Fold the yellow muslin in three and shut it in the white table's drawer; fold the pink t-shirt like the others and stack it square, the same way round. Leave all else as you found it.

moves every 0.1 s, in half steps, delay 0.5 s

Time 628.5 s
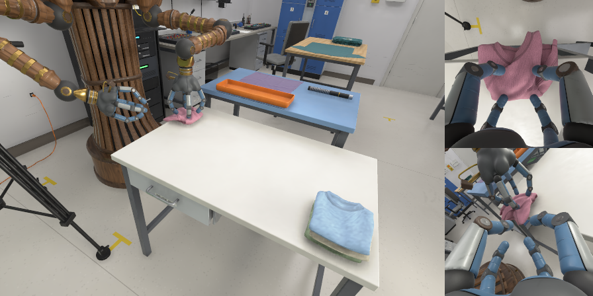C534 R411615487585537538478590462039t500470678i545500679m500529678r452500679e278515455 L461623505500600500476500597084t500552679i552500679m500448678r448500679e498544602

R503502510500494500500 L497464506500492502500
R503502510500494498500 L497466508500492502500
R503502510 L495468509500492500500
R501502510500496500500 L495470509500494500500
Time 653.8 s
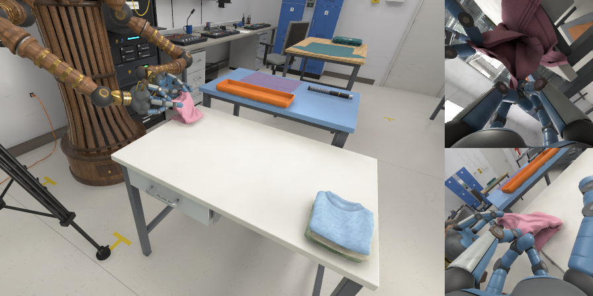C534 R439610500578524558493595469000t500496675i639500661m500516680r522500638e301529466 L453611527586514451488599507001t500505676i478500638m500485680r448500679e436601656

R491520505 L491520505
R491520505 L492520503
R491520505 L493520505
R493520505 L493518505
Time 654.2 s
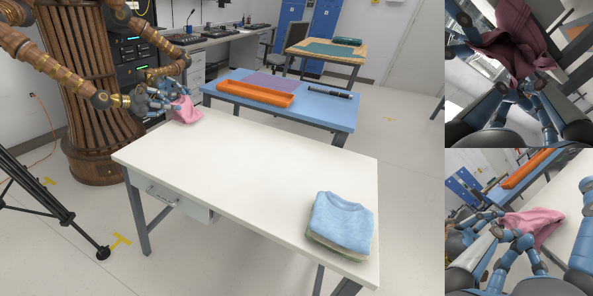C534 R437615502578524558493595469000t500496675i639500661m500516680r522500638e300532465 L451615529586514451488599507001t500505676i478500638m500485680r448500679e435603657

R493520505 L495520505
R495518505 L495520505
R494516503 L494516503
R496512503 L496512503
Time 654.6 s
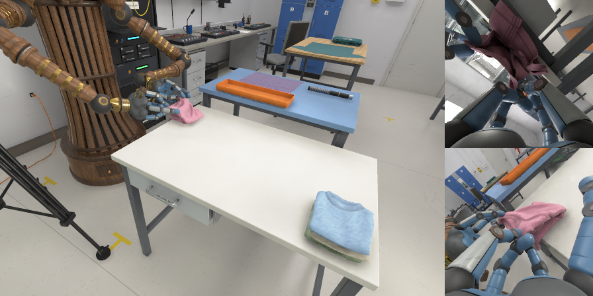C534 R435619503578524558493595469000t500496675i639500661m500516680r522500638e299536465 L450620530586514451488599507001t500505676i478500638m500485680r448500679e434604658

R496508501 L496508503
hold
R498500500
hold
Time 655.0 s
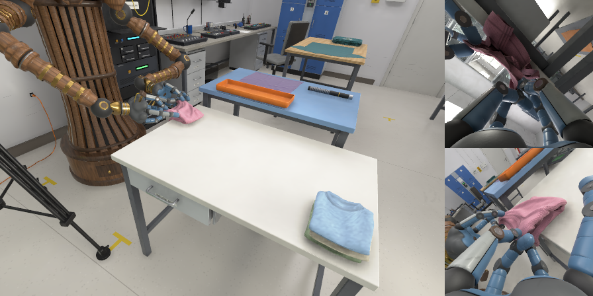C534 R434624504578524558493595469000t500496675i639500661m500516680r522500638e299539464 L449625531586514451488599507001t500505676i478500638m500485680r448500679e432606659

hold
hold
hold
hold
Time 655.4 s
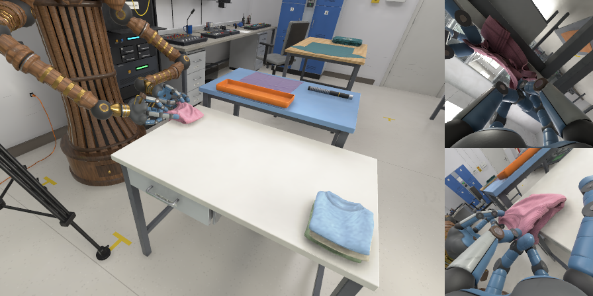C534 R434626504578524558493595469000t500496675i639500661m500516680r522500638e299541465 L449626531586514451488599507001t500505676i478500638m500485680r448500679e432606660

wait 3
Rt500491501
Rt500491500
Rt500491500m500487493
Rt500491499
Rt500491499
Rt500490499
Rt500487502
Rt500485503
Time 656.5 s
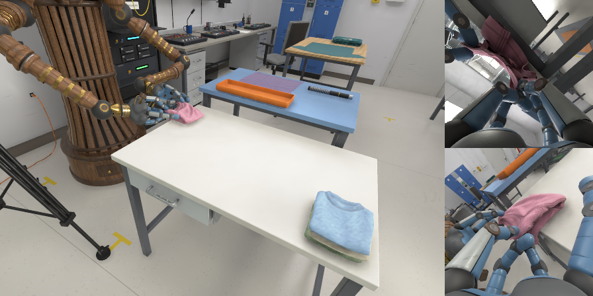C534 R434626504578524558493595469002t500487676i639500661m500508676r522500638e299541465 L449626531586514451488599507001t500505676i478500638m500485680r448500679e432606659

Rt500483503
Rt500483502
Rt500486501
hold
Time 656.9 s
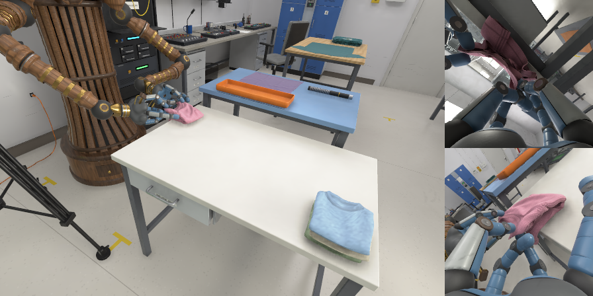C534 R434626504578524558493595469007t500475675i639500661m500502673r522500638e299541465 L449626531586514451488599507001t500505676i478500638m500485680r448500679e432606659

hold
R494498497
R489498493
R485498490
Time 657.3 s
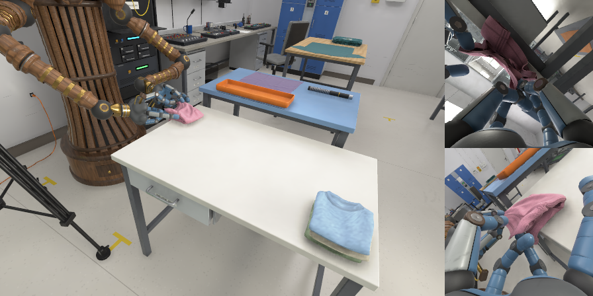C534 R434626504578524558493595469029t500453678i639500661m500502673r522500638e299541465 L449626531586514451488599507001t500505676i478500638m500485680r448500679e432606659

R480498489
R480498487
R480498487
R478498487
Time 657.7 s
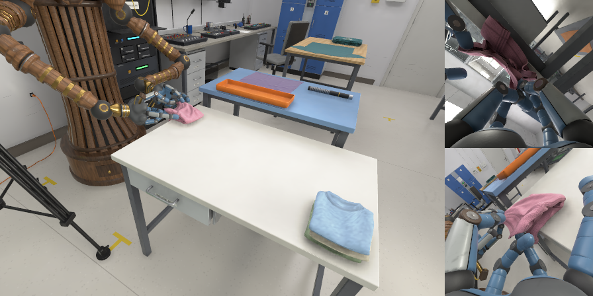C534 R434626503578524558493595469034t500448679i639500661m500502673r522500638e299541465 L449627531586514451488599507001t500505676i478500638m500485680r448500679e432606659

R478498487
R480498487
R482498486
R484498488
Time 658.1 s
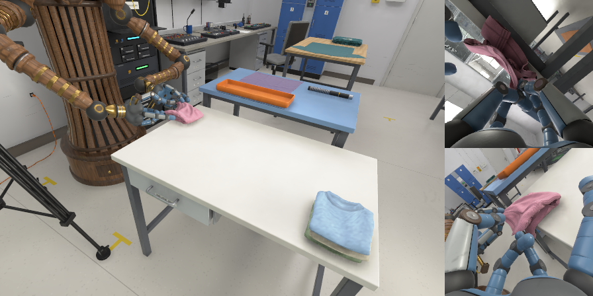C534 R430626500578524557493595469034t500448679i639500661m500502673r522500638e296540463 L449626531586514451488599507001t500505676i478500638m500485680r448500679e432606659

R487498492
hold
L498500500
hold
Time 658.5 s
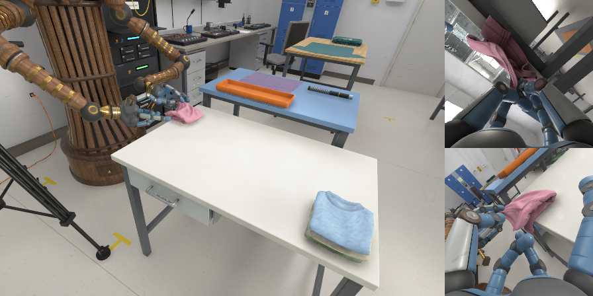C534 R426626497578524557493595469034t500448679i639500661m500502673r522500638e293539462 L449626531586514451488599507001t500505676i478500638m500485680r448500679e432606659

L498498500
Rm500509504
Rm500506501
Rm500506501
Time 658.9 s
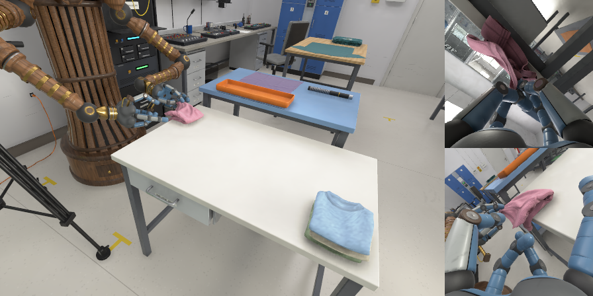C534 R424626496578524558493595469034t500448679i639500661m500502673r522500638e291538461 L449626531586514451488599507001t500505676i478500638m500485680r448500679e432606659

Rm500507501
Rm500507501
Rm500507500
Rm500507500
Rm500507500
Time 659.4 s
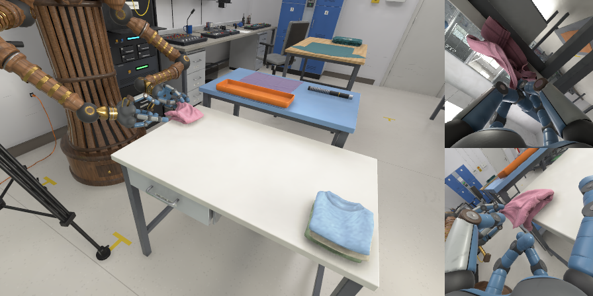C534 R424626496578524558493595469039t500448679i639500661m500507675r522500638e292538461 L449627531586514451488599507001t500505676i478500638m500485680r448500679e432606659

Rm500507500
Rm500507500
Rm500508501
Rm500509501
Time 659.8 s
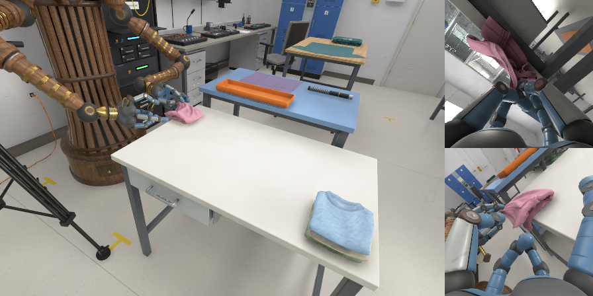C534 R424626496578524558493595469046t500448679i639500661m500514675r522500638e292538461 L449627531586514451488599507001t500505676i478500638m500485680r448500679e432606659

Rm500510502
Rm500510502r503500492
Rm500511502r505500489
Rm500511502r505500490
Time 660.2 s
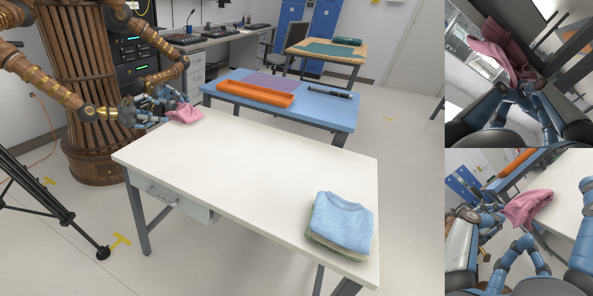C534 R424626496578524558493595469054t500448679i639500661m500522674r522500638e292538461 L449627531586514451488599507001t500505676i478500638m500485680r448500679e432606659

Rm500511502r503500492
Rm500511501r501500494
Rm500511501r500500495
Rm500511500r500500495
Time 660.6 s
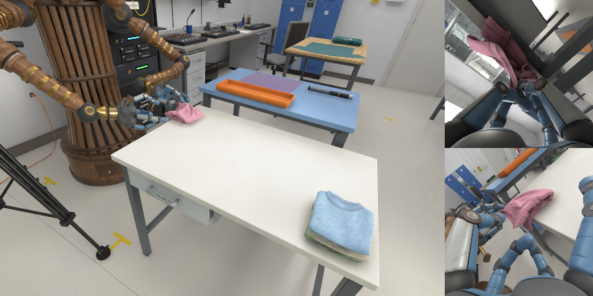C534 R424626496578524558493595469066t500448679i639500661m500533676r523500636e292538461 L449627531586514451488599507001t500505676i478500638m500485680r448500679e432606659

Rm500511500r499500495
Rm500511500r499500495
Rm500508500r499500495
Rr499500496
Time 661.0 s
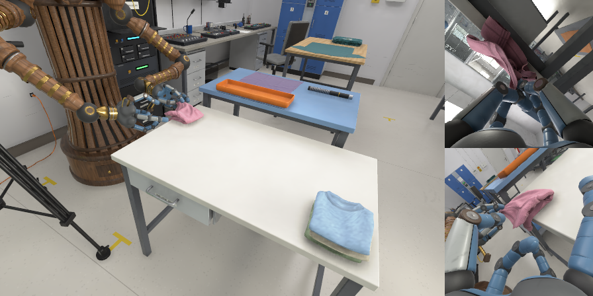C534 R424626496578524558493595469079t500448679i639500661m500546679r527500624e292538461 L449627531586514451488599507001t500505676i478500638m500485680r448500679e432606659

hold
hold
R502500500
R506502497
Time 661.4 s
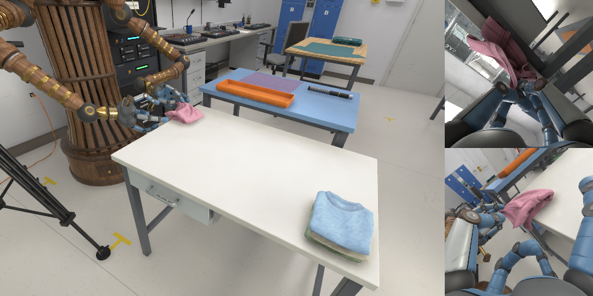C534 R424626496578524558493595469092t500448679i639500661m500560679r527500617e292538461 L449627531586514451488599507001t500505676i478500638m500485680r448500679e432606659

R512506496
R518510498
R522510497
R520510499
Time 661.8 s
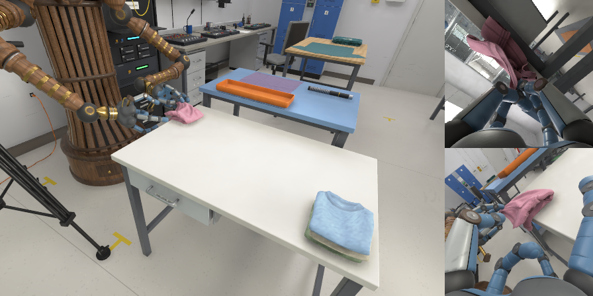C534 R424626496578524558493595469097t500448679i639500661m500564679r526500613e292538461 L449627531586514451488599507001t500505676i478500638m500485680r448500679e432606659

R518508502
R519504504
R517500508
R513500508
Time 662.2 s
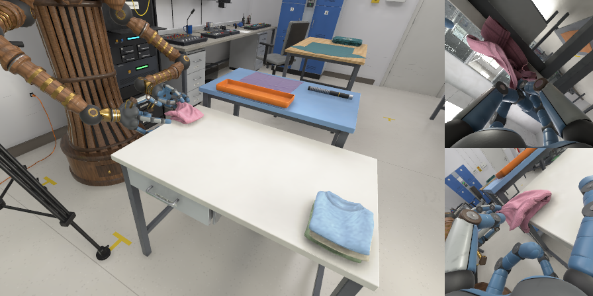C534 R428628495578524558493595469097t500448679i639500661m500564679r526500613e295540463 L449627531586514451488599507001t500505676i478500638m500485680r448500679e432606659

R512498513
R512498516e513514506
R515498518e511514507
R515498518
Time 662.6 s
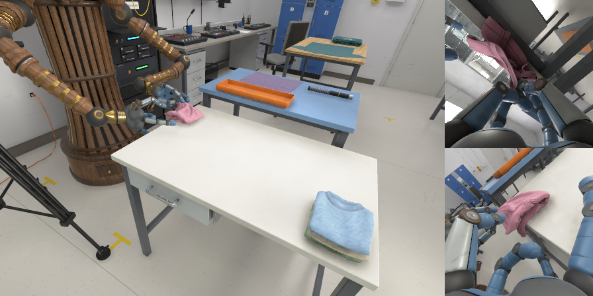C534 R432630495578524558493595469097t500448679i639500661m500564679r526500613e299543465 L449627531586514451488599507001t500505676i478500638m500485680r448500679e432606659

R513496518
R511496519
R508498515
R504498512
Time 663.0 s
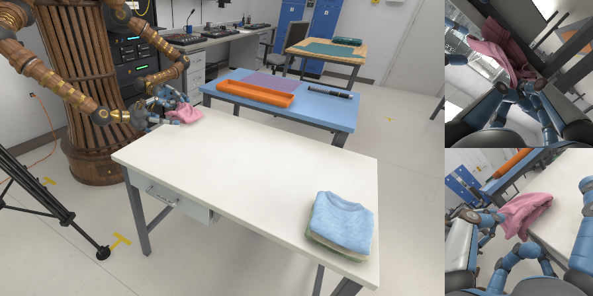C534 R436630498578524558493595469097t500448679i639500661m500564679r526500613e302544466 L449627531586514451488599507001t500505676i478500638m500485680r448500679e432606659

R501496506
hold
hold
hold
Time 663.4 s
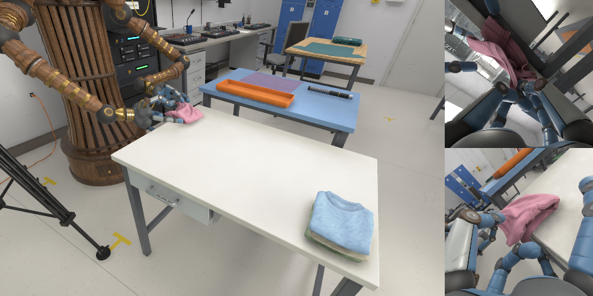C534 R439630502578524558493595469097t500448679i639500661m500564679r526500613e304545467 L449627531586514451488599507001t500505676i478500638m500485680r448500679e432606659

R498498502
R499498504
R501496506
R501496504
R501498504
R501498504
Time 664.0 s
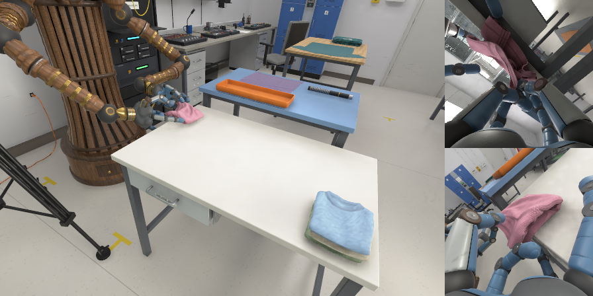C534 R440630503578524558493595469097t500448679i639500661m500564679r526500613e304545467 L449627531586514451488599507001t500505676i478500638m500485680r448500679e432606659

hold
hold
hold
Rm500494502
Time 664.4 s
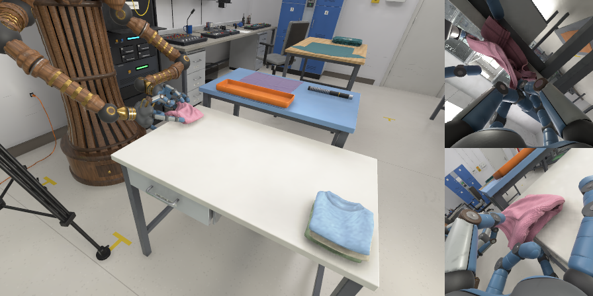C534 R440630504578524558493595469097t500448679i639500661m500564679r526500613e305545468 L449627531586514451488599507001t500505676i478500638m500485680r448500679e432606659

hold
Rm500494502
Rm500494502
Rm500494502
Rm500494502
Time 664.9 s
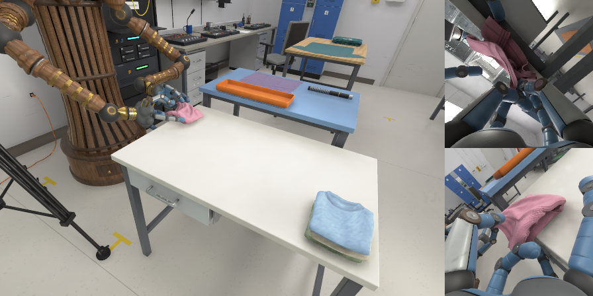C534 R441630505578524558493595469097t500448679i639500661m500564679r526500613e305545468 L449627531586514451488599507001t500505676i478500638m500485680r448500679e432606659

Rm500494502
Rm500494501
Rm500494501
Rm500494501
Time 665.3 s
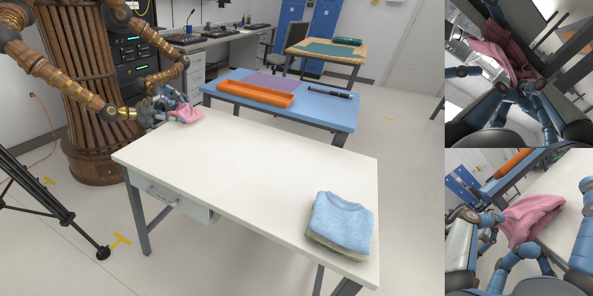C534 R440630505578524558493595469089t500448679i639500661m500557682r526500613e305545468 L449627531586514451488599507001t500505676i478500638m500485680r448500679e432606659

Rm500493501
Rm500492500
Rm500490499
Rm500489498
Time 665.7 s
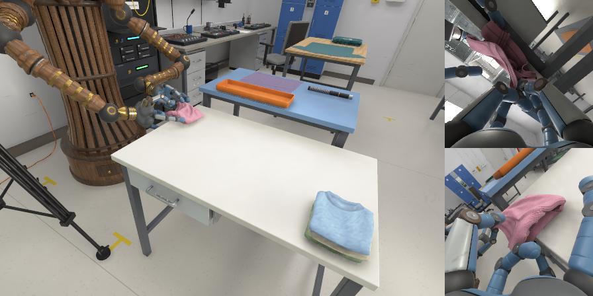C534 R440630505578524558493595469082t500448679i639500661m500550684r526500613e305545468 L449627531586514451488599507001t500505676i478500638m500485680r448500679e432606659

Rm500489498
Rm500489498
Rm500489497
Rm500489497
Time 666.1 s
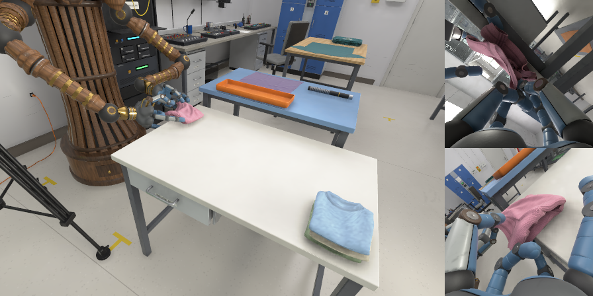C534 R440630505578524558493595469074t500448679i639500661m500541685r526500613e305545468 L449627531586514451488599507001t500505676i478500638m500485680r448500679e432606659

Rm500489496
Rm500490496
Rm500490496
Rm500490496
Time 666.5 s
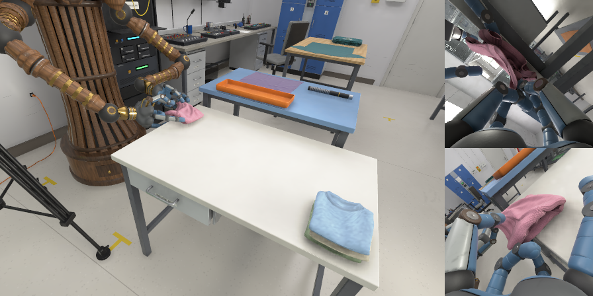C534 R440630505578524558493595469061t500448679i639500661m500528683r526500613e305545468 L449627531586514451488599507001t500505676i478500638m500485680r448500679e432606659

Rm500491496
Rm500491496
Rm500493497
Rm500495498
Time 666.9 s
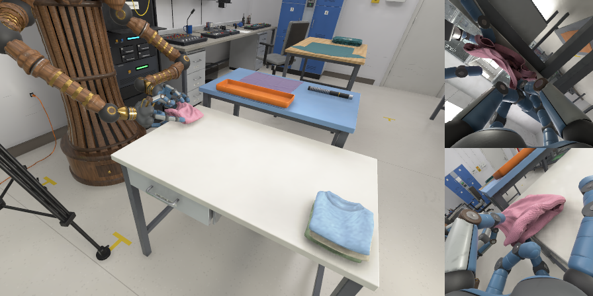C534 R440630505578524558493595469048t500448679i639500661m500516678r526500613e305545468 L449627531586514451488599507001t500505676i478500638m500485680r448500679e432606659

hold
hold
Rt500507500
Rt500508504
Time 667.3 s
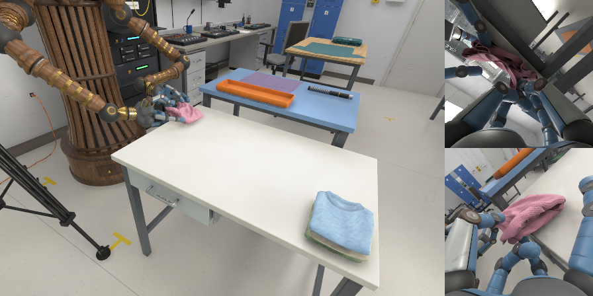C534 R441630505578524558493595469037t500448679i639500661m500505674r526500613e305545468 L449627531586514451488599507001t500505676i478500638m500485680r448500679e432606659

Rt500510503
Rt500510502
Rt500510501
Rt500511501
Rt500511501
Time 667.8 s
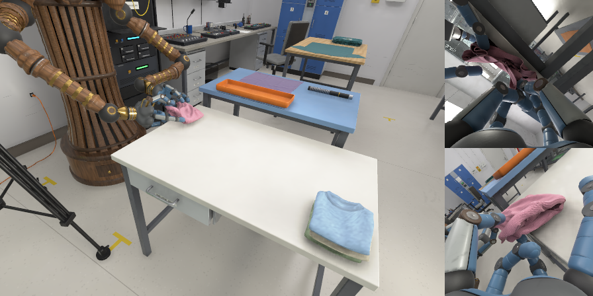C534 R440630505578524558493595469032t500450679i639500661m500501672r526500613e305545468 L449627531586514451488599507001t500505676i478500638m500485680r448500679e432606659

Rt500512499
Rt500515496
Rt500517494
Rt500518493
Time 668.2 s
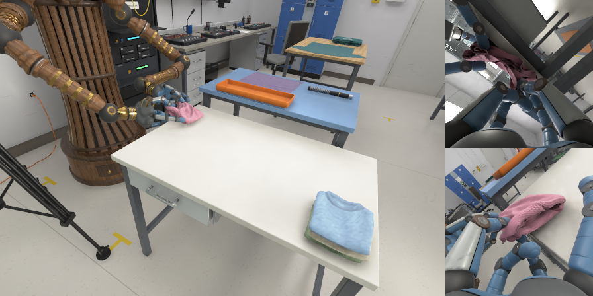C534 R441630505578524558493595469019t500463682i639500661m500501672r526500613e305545468 L449627531586514451488599507001t500505676i478500638m500485680r448500679e432606659

Rt500518492
Lm500495500
Lm500493500
Lm500493500
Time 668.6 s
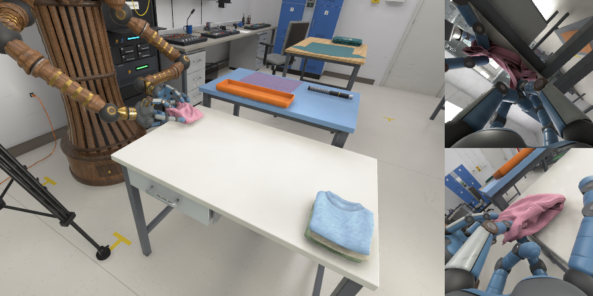C534 R440630505578524558493595469004t500478682i639500661m500501672r526500613e305545468 L449627531586514451488599507001t500505676i478500638m500485680r448500679e432606659

Lm500493500
Lm500493500
Rt500513493 Lm500493500
Lm500493500
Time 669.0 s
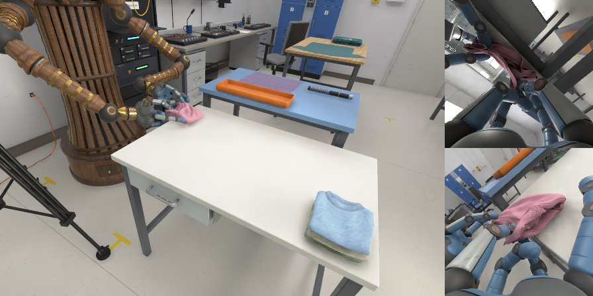C534 R440630505578524558493595469000t500486681i639500661m500506674r526500613e305545468 L449627531586514451488599507001t500505676i478500638m500484680r448500679e432606659

Lm500493499
Lm500493499
Lm500494499
Lm500494499
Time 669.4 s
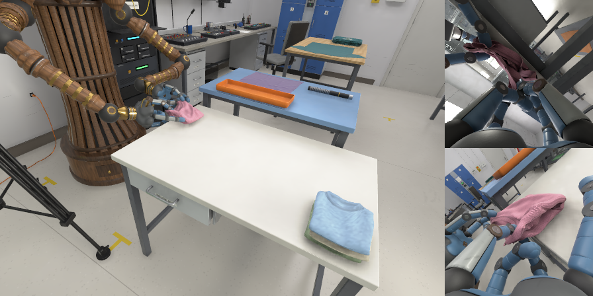C534 R440630505578524558493595469001t500486680i639500661m500506675r526500613e305545468 L449627531586514451488599507007t500501674i478500638m500475680r448500679e432606659

Lm500493499
Lm500492500
Lm500490501
L494498503m500492501
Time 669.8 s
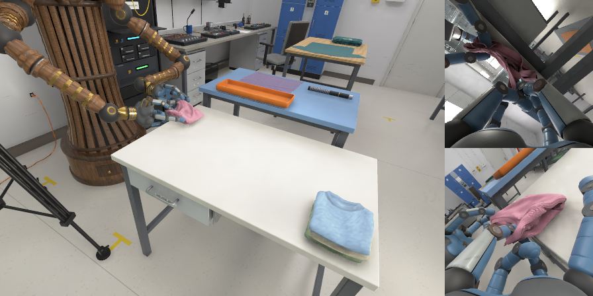C534 R440630505578524558493595469001t500486681i639500661m500506675r526500613e305545468 L449627531586514451488599507015t500501674i478500638m500467679r448500679e432606659

L489498506e501498496
L485498508
L481498511
L480500513
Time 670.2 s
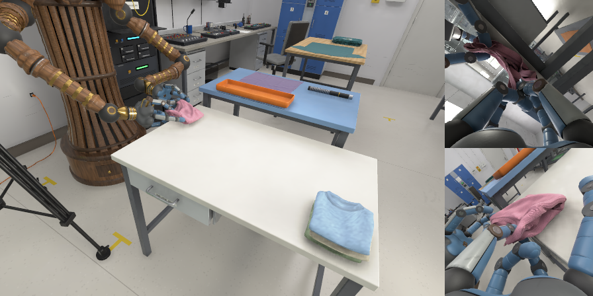C534 R440630505578524558493595469001t500486681i639500661m500506675r526500613e305545468 L449627531586514451488599507023t500501674i478500638m500459678r448500679e432606659

L477500511
L479500511
L479500511
L480500513
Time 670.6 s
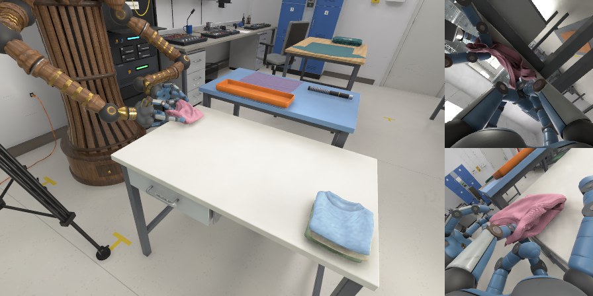C534 R440630505578524558493595469001t500486681i639500661m500506675r526500613e305545468 L447627532586514451488599507030t500501674i478500638m500451679r448500679e432606660

L480498513
L483498508
L487500506
hold
